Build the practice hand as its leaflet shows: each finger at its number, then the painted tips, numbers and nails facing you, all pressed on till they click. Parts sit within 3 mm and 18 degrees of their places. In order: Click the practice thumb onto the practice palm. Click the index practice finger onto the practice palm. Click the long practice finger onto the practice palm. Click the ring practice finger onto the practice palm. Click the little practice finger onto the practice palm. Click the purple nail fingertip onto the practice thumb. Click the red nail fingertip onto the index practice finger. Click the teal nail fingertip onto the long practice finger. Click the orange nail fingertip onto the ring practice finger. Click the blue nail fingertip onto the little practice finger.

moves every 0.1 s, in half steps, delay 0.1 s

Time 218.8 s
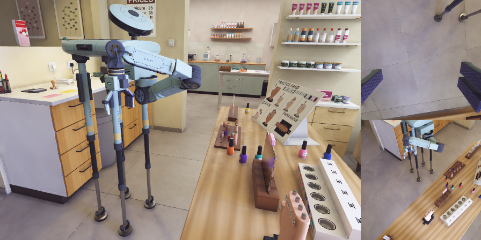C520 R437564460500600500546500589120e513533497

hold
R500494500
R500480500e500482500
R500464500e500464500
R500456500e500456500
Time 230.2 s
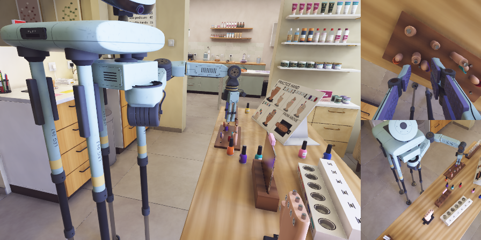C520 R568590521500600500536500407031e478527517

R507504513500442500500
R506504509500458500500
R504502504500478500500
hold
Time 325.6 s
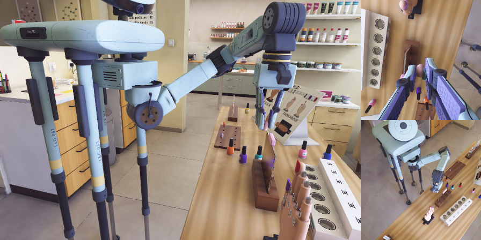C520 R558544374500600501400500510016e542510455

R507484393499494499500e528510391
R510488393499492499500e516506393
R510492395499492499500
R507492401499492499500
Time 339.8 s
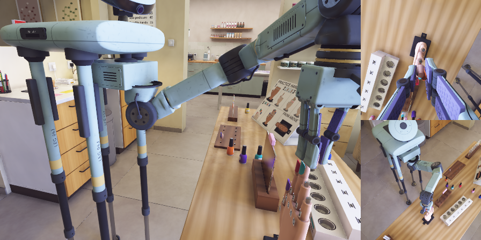C520 R559542329500600500400500497015e544511413

hold
hold
R500518500
R499534501
R501540501
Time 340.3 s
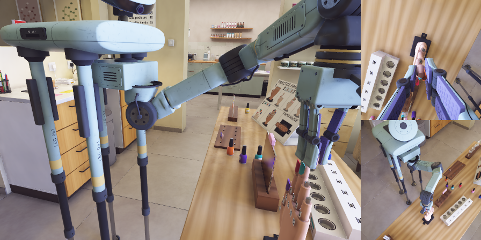C520 R559544329500600501400500497015e545512414

R501538501
R500528500
R500518500
R500510500
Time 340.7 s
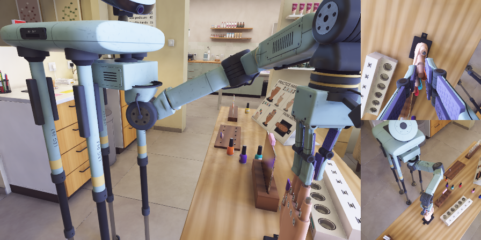C520 R559551329500600500400500497015e547515415

hold
hold
hold
R500510500
R500516500
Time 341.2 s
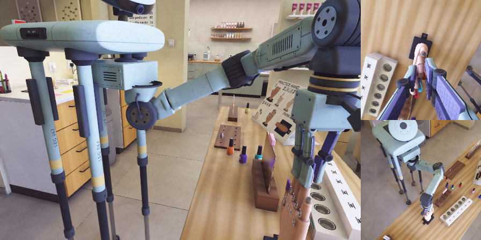C520 R559552329500600500400500497015e547515415

R500520500
R500524500
hold
hold
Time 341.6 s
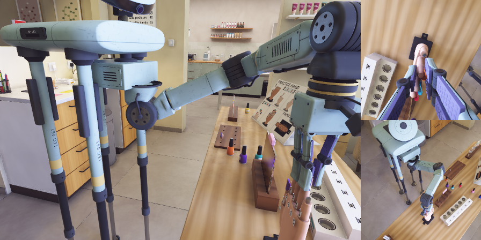C520 R559553329501600500400501497015e547516416

R500506500
R500500500
R500498500
hold
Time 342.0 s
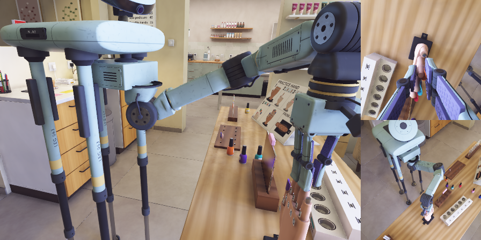C520 R559553329500600500400500497015e547516415

hold
R500498500500500500511
hold
hold
hold
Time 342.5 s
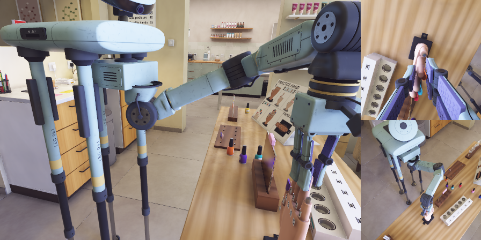C520 R559553329500600500400500497025e547516415

hold
hold
R500490500
R500472500
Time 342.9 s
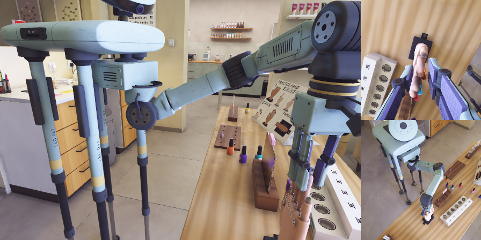C520 R559552329500600500400500497026e547515415

R499456501
R499446501
R500440514
R498436541
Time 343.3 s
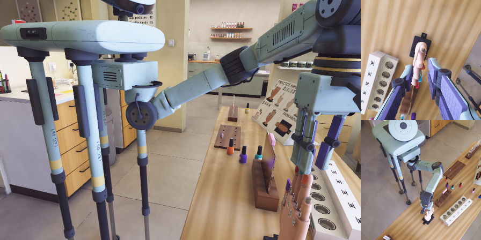C520 R559541330500600500400500497026e544511414

R498450572
R494474595
R494500603
R494512606
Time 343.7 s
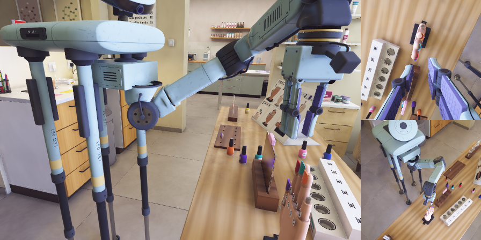C520 R558535349501600500400501497026e544507432

R494520606
R494526609
R494530609
R494532606
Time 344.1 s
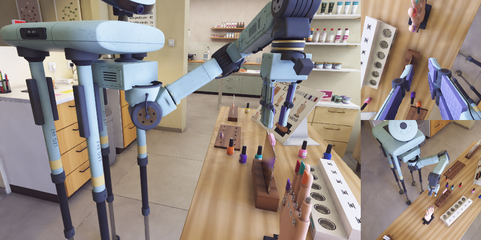C520 R556540371501600500400501497026e543511455

R497536603
R497540603
R497542603501498501500
R497542598
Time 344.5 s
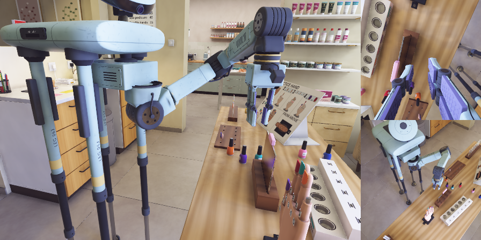C520 R556548393501600500400501496026e538519476

R497546600e445524593
R499546599e437520590
R497546600e428518587
R499548596e425516575
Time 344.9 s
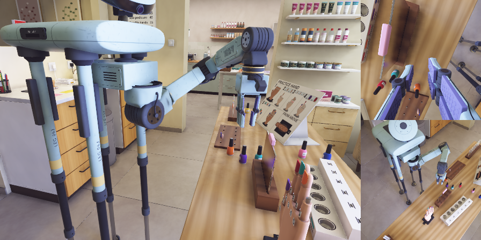C520 R555557415501600500400501496026e525525495

R499548596e417510570
R500546600e413514565
R500544600e416524560
R500544598e413512548
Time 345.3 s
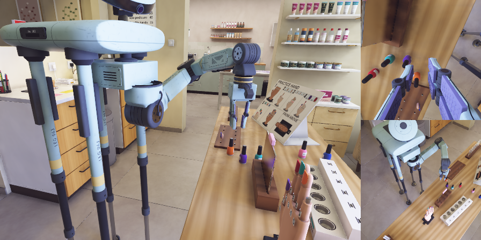C520 R555567436500600500400500496026e507529509

R502544596500498500500e416514540
R500542600e423528536
R501544602e419514529
R501542599e425506520
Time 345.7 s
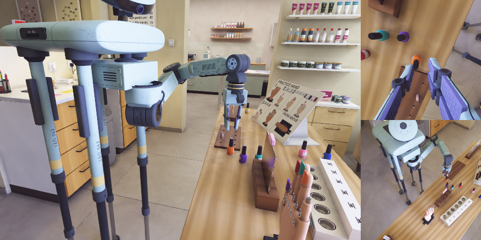C520 R555577457500600499400500495026e489533517

R501540599
R501540599
R503540598
R503540598
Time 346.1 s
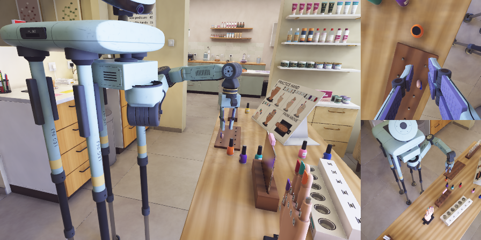C520 R555586478500600499400500495026e476539521

R502536585
R502528565
R501516538
R501506516
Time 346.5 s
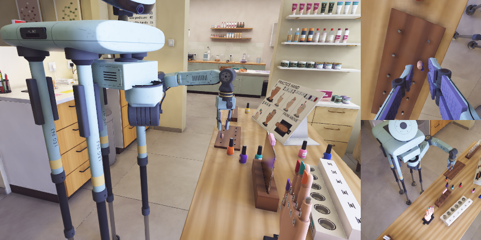C520 R555592493500600500400500495026e470544522

hold
hold
hold
R501522499
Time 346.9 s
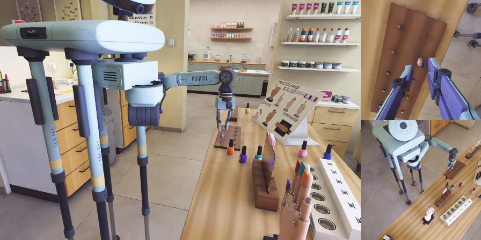C520 R555592493500600500400500495026e470544522

R501544499500498500500
R501552499
R500548500
R500530500
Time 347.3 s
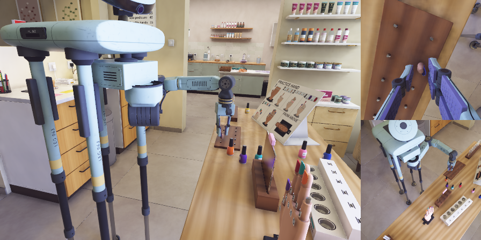C520 R555602493500600500400500494026e470549522

hold
hold
R499498499500500500474
hold
R500500500
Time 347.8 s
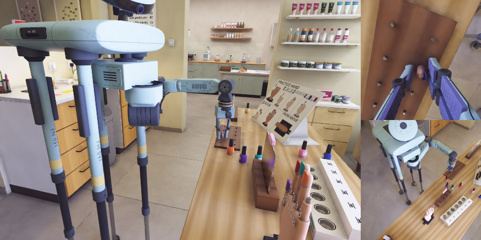C520 R555603493500600500400500494024e470550522

hold
hold
hold
hold
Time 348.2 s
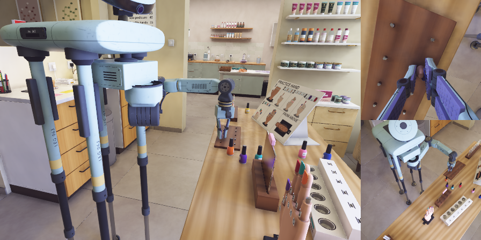C520 R555603493500600500400500494014e470550522

hold
hold
hold
R500480500
R499456499
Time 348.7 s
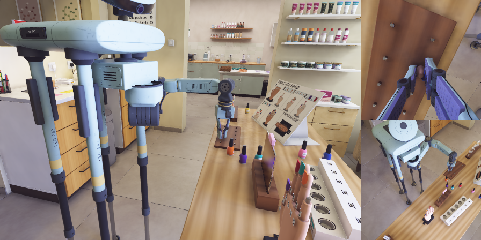C520 R555603493500600500400500494014e470549522

R500436489
R499428473
R501428449
R500432428500502503500
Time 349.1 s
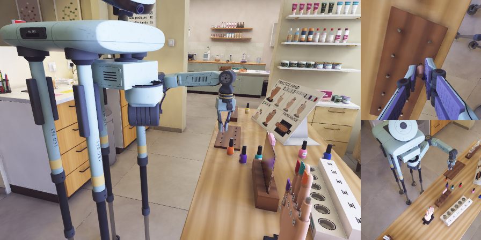C520 R555589489501600500400501494014e472541521

R500442414
R498450407500502500500
R497456402
R499460401
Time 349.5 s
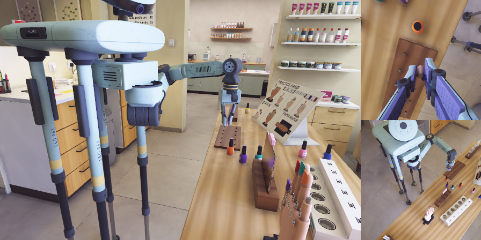C520 R555577470500600501400500496014e482532518

R499462398
R499464398499502501500
R500464400
R500466400e570472463
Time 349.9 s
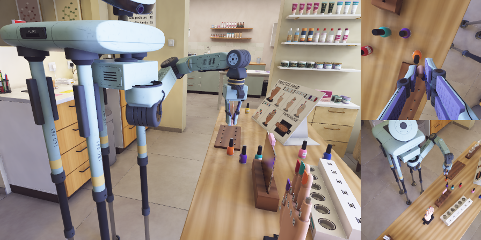C520 R555568448500600501400500497014e496522511

R500466400e577484459
R500468400e585496453
R500468397499502499500e590496443
R500470397e576480437
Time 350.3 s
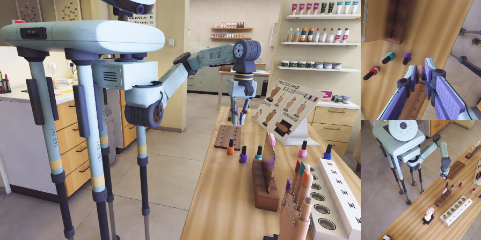C520 R555561426500600501400500497014e514520501

R500470397
R500470397e566476425
R500470400499502501500e569492422
R500470400e561488416
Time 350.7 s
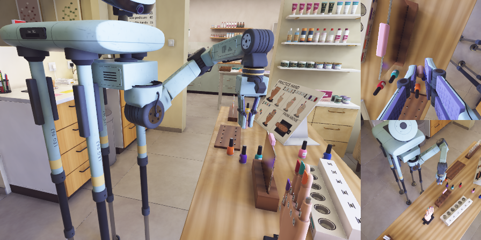C520 R555554404500600501400500498014e529514484

R499468398e561496410
R497468397e554492406
R497468397499502499500e538480404
R499466398e534488400
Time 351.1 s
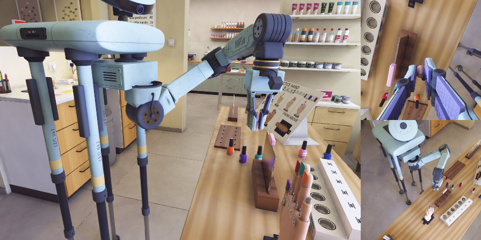C520 R555548382499600501400499498014e540511464

R499466398e534500394
R500470397e523494394
R499472395
R499476395499502499500
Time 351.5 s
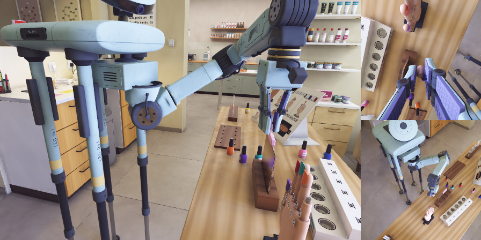C520 R555541360499600501400499499014e545509441

R503488397
R506500394
R510516395
R511528403
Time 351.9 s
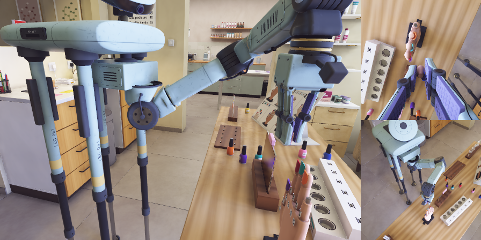C520 R555538338499600501400499500014e544509418

R512534427497502497500
R511532453
R507518479
hold
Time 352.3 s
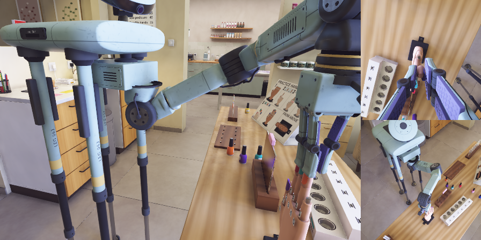C520 R557545324500600500400500501014e543512408

R501502501500500500500
hold
R501504501
R503518500
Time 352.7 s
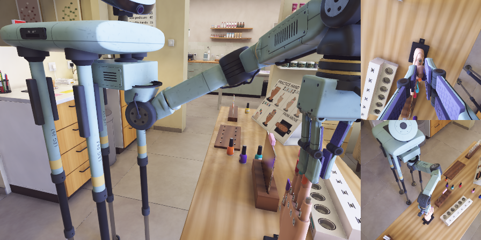C520 R558545324500600500400500500014e543513408

R503534500
R501542501
R500540500
R500532500
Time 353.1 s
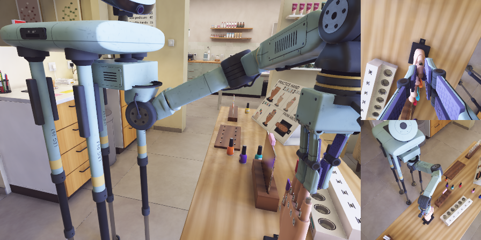C520 R558552324500600500400500500014e546516410

R500520500
R500510500
hold
hold
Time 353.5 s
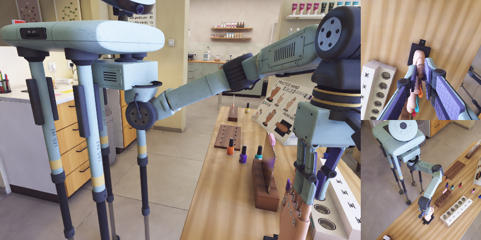C520 R558556324500600500400500500014e546517410

hold
R501510501
R501518501
R501522501
R501524501
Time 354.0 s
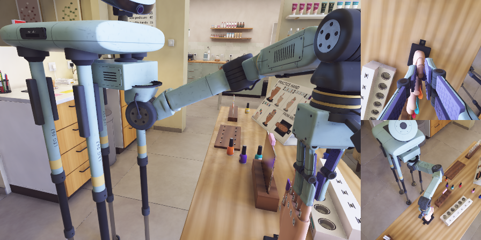C520 R558557324500600500400500501014e547517411

hold
hold
R501506501
R501500501
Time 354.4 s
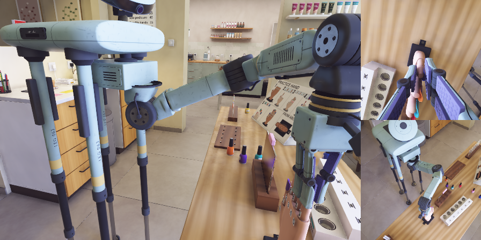C520 R558558324500600500400500501014e547518411

R501498501
hold
hold
R501498501500500500511
hold
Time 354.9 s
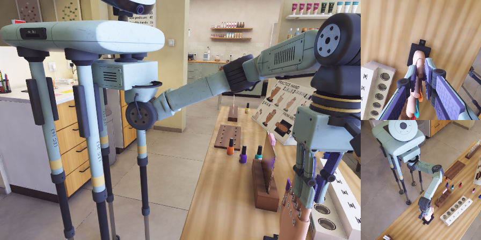C520 R558558324500600500400500501014e547518411

hold
hold
R499500499
hold
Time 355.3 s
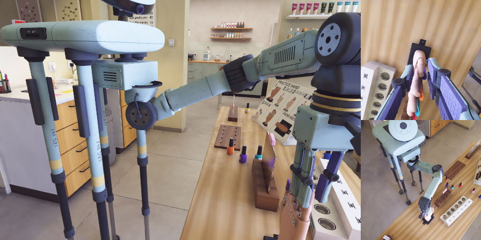C520 R558557324500600500400500501025e547518411

R500490500
R500472500
R499446501
R497426503
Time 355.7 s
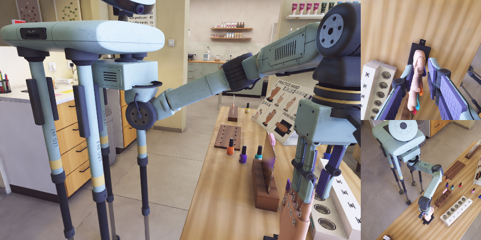C520 R558551324500600500400500500025e545515410

R488430514500500500511
R476456529
R468480542501500499521
R463488545
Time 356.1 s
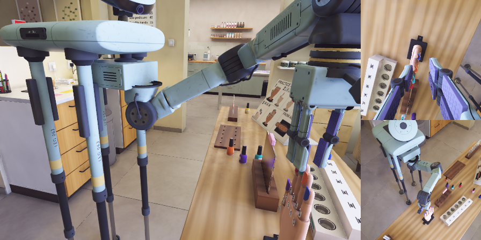C520 R553541329500600500400500501036e543510414

R464492543500498500520
R465494542
R471496536501500501507e508506531
R478496527
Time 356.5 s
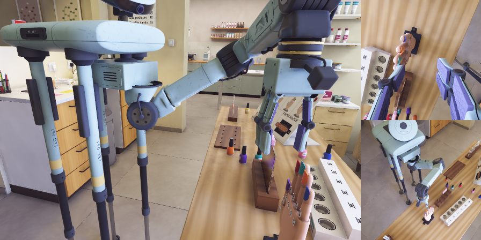C520 R546539338501600500400501500059e544508423

R487500515
hold
R499500501
hold
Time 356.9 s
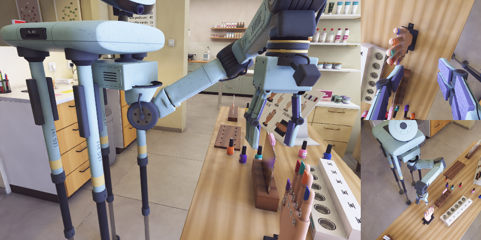C520 R544539340500600500400500500060e544509425

hold
hold
hold
hold
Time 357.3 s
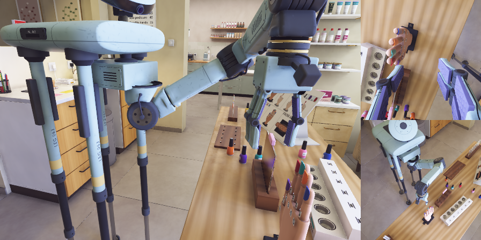C520 R544539340500600500400500500060e544509425

hold
hold
hold
hold
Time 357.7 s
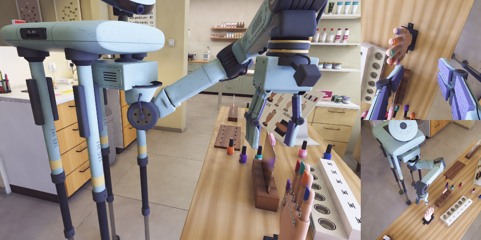C520 R544539340500600500400500500060e544509425

done
